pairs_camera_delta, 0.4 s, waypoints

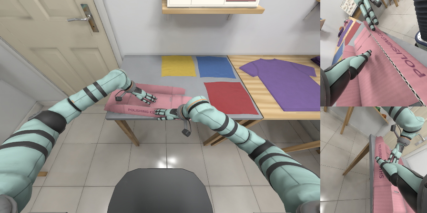R 51 76 532, 4 57 82, -83 -44 35, 26, tips 47 87 63, 23 120 81, 7 131 84. L -113 -33 638, -13 45 88, -99 -2 -14, 24, tips 47 -87 62, 24 -119 83, 3 -128 86. Base. Head 0 45. Camera 1281, 0 -54 -84

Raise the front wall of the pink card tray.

R: position x=+1 y=-5 z=+11 rotation rx=+0.1 ry=+0.6 rz=+0.9 grip=+2 thumb thumb_x=+0 thumb_y=+0 thumb_z=+0 index index_x=+0 index_y=+0 index_z=+0 middle middle_x=-14 middle_y=+4 middle_z=-7 | L: position x=-2 y=+5 z=+6 rotation rx=-0.5 ry=-1.8 rz=+2.0 grip=-15 thumb thumb_x=+0 thumb_y=+0 thumb_z=+1 index index_x=-1 index_y=-1 index_z=-1 middle middle_x=+6 middle_y=+14 middle_z=+12 | base forward=+0 left=+0 turn_left=+0.0
